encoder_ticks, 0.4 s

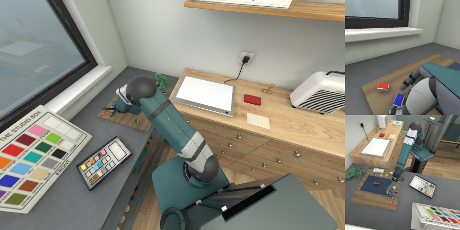R joints -29 46 96 -13 52, 647 366 42, 10 60 -79, 98 -17 0, 25, tips 15 19 124, 15 75 125, 6 43 74. Torso joints 568. Base. Camera 8 146 710, 54 -22 -81, -37 -93 0
1719,2575,3144,1897,2640,25,15,19,124,15,75,125,6,43,74,568,0,0,2048

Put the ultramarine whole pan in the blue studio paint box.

1722,2608,3120,1893,2622,25,15,20,124,15,74,125,6,44,73,568,0,0,2048
